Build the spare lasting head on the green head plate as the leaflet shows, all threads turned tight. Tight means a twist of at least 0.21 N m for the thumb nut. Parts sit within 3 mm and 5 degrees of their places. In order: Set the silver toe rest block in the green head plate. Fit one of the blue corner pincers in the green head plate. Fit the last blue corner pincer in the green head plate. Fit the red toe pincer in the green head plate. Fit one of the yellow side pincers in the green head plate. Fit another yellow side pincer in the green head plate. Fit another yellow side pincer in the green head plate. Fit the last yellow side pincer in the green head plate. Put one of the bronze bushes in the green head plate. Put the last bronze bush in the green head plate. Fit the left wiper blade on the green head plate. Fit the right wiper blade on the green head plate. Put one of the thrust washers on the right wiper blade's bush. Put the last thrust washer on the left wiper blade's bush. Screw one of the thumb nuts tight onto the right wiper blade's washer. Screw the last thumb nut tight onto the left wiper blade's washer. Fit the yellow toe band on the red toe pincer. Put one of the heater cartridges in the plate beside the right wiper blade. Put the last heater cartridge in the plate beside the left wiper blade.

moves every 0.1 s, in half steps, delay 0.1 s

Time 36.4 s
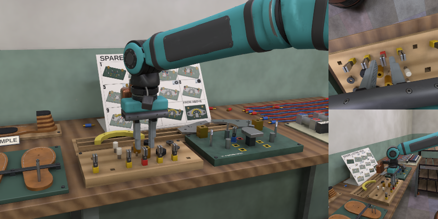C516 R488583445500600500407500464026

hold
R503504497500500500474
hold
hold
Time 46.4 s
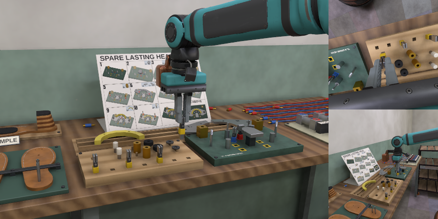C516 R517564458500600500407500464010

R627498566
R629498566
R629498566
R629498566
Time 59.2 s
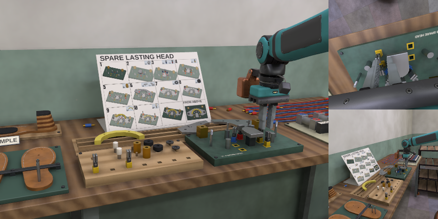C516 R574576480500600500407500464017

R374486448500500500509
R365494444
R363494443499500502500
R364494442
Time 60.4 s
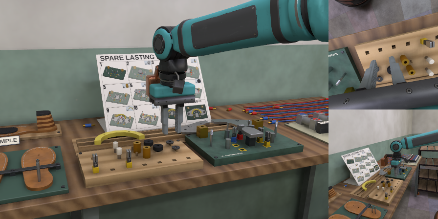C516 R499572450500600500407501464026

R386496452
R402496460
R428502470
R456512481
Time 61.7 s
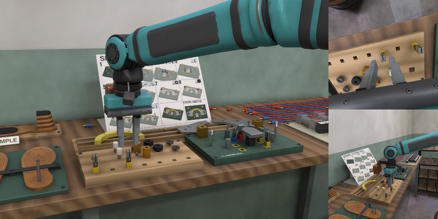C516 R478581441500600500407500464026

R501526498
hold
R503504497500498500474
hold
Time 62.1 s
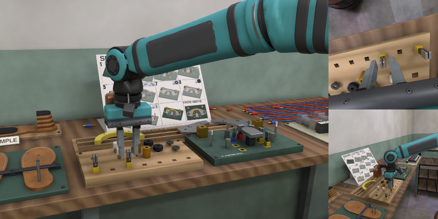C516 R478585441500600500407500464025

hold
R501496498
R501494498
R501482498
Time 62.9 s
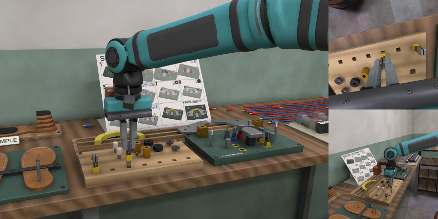C516 R478574442500600500407500463010

R558410527
R594436545
R619468559
R633492567
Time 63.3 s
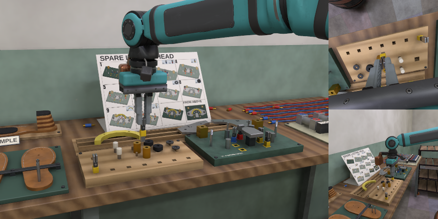C516 R493564449499600499407499463010

R636498569
R636498568
R636498568
R636498568
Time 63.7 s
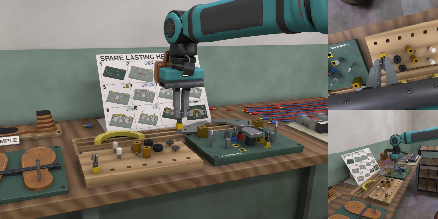C516 R517564462499600499407499464010

R638498569
R638498569
R636502568
R622518561
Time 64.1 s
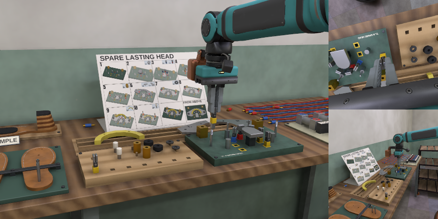C516 R546564477499600499407499464010

R604534552
R567554533
R533566515
R510562502
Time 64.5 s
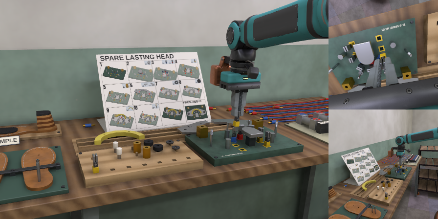C516 R557574482500600500407500464010

R503544499
R501522498
hold
hold
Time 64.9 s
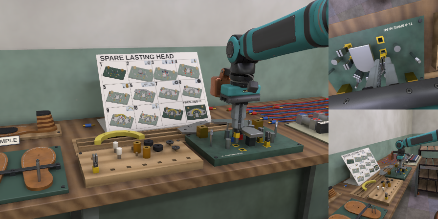C516 R557579482500600500407500463010

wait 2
R501502496500502500500
R503506499
R503508499
R503508499
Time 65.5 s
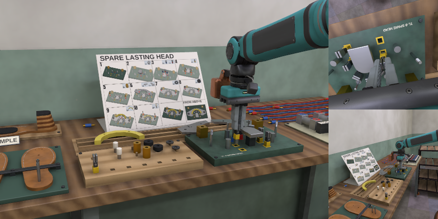C516 R557580483500600500407500464010

R501508496
R501508498
R501508498
R501508498
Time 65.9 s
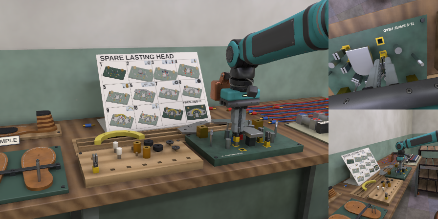C516 R557582482500600500407500464010

R501508498
R501508498
R501510496
R501508496
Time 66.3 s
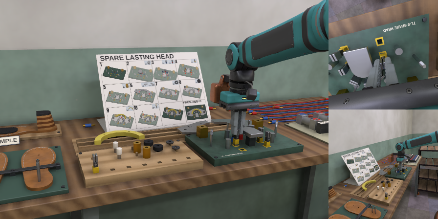C516 R557585482500600500407500464010

hold
hold
hold
R501498498502500501510
R501498498502500501507
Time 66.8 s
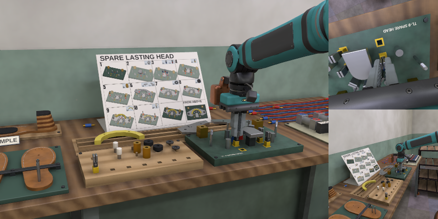C516 R557585482500600500407500464011

hold
R503498499
R503488499
R501472498
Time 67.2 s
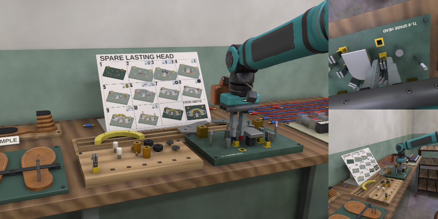C516 R557585482500600500407500464017

R485452490
R460440476
R427444461
R398464448
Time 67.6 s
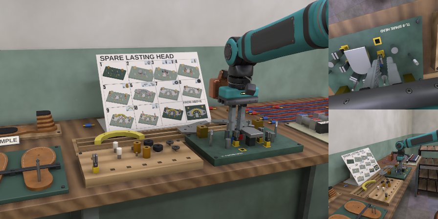C516 R550576479500600501407500464017

R378484438500500500509
R371494434
R370494431
R370494431
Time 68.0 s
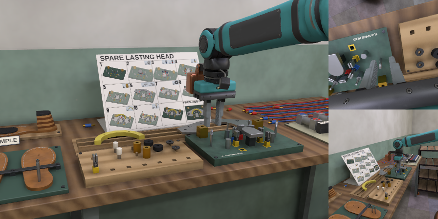C516 R530574469500600501407501464026

R370494431
R369496433
R369496433
R367494432
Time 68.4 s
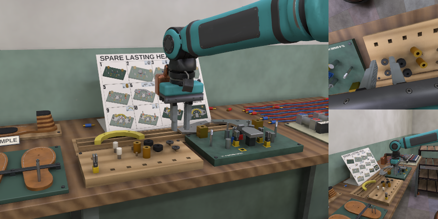C516 R506573457501600501407501464026

R367494432
R367494432
R373496434
R376494438
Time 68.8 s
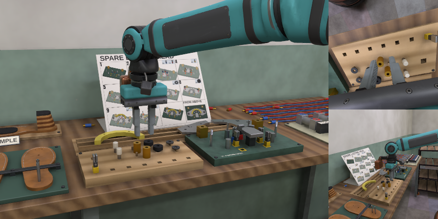C516 R481573445501600501407501464026

R389496443
R407496452
R434502464
R459512478
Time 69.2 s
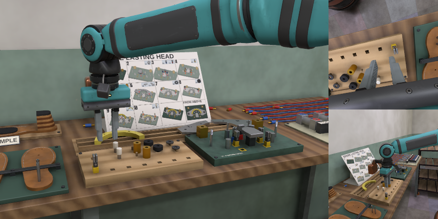C516 R462572435500600501407501464026

R481514488
hold
hold
hold
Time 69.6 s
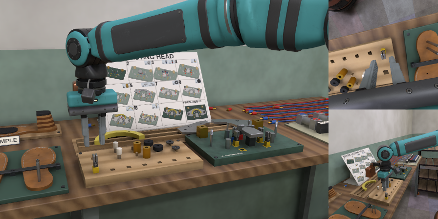C516 R458574434500600500407500464026

hold
hold
R500498500
hold
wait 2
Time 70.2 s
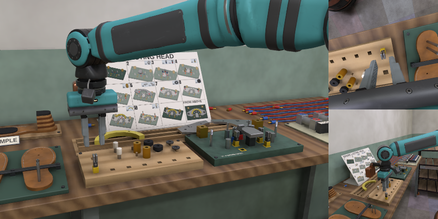C516 R458575434500600500407500464026

R503510497
R503524497
R501538496
R501542498
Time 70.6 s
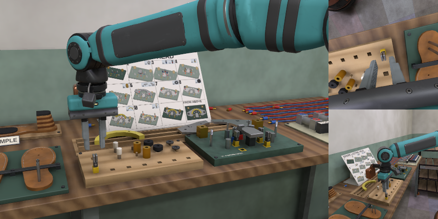C516 R458579434500600500407500464026

R501536498
R503526499
R503512497
R501502496500500500474
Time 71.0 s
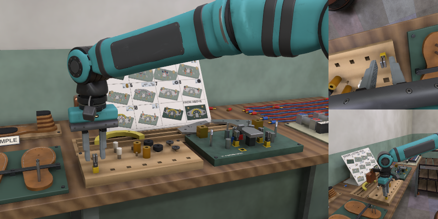C516 R458585434500600500407500464026

hold
hold
hold
R501494498
R501484498
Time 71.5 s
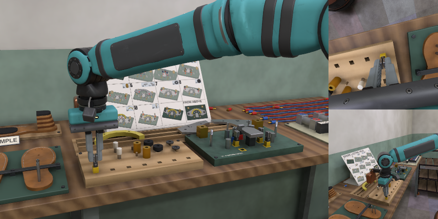C516 R458585434500600500407500464010

R501468498
R503444499
R506426500
R525410507
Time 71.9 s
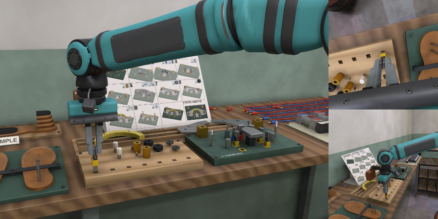C516 R458576434500600500407500464010

R549408517
R587432531
R617466542
R633490551500500500500
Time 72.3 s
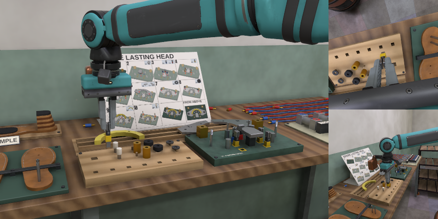C516 R475564440500600500407500464010

R636496552
R636498552
R638498553
R638498553
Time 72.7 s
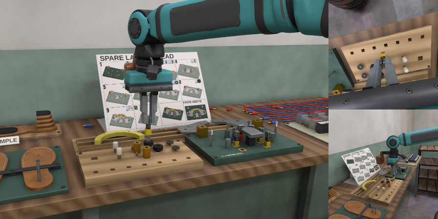C516 R500564450499600500407499464010

R638498553
R639498551
R639498551
R638498553
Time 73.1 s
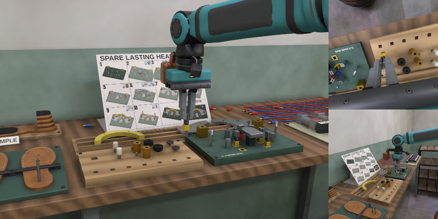C516 R525564460499600500407499464010

R638498553
R638498553
R635500551
R620516546
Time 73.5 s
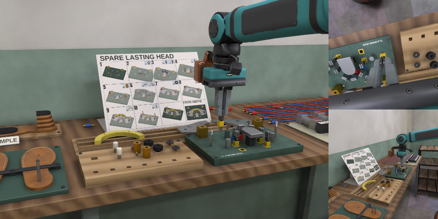C516 R550564470499600500407499464010

R597536537
R561558521
R529566509
R508558501
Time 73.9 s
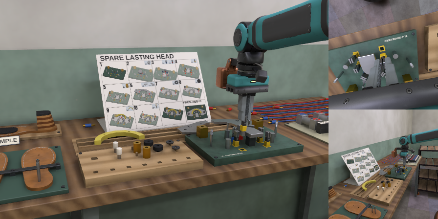C516 R560573474500600500407500464010

R503540499
R501520498
hold
hold
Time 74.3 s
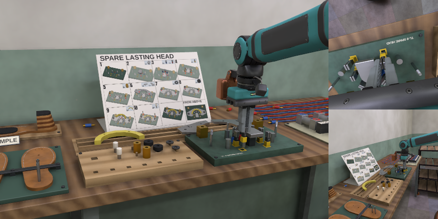C516 R560579474500600500407500464010

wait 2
R503500499
R503504499
R501508498
R501510498
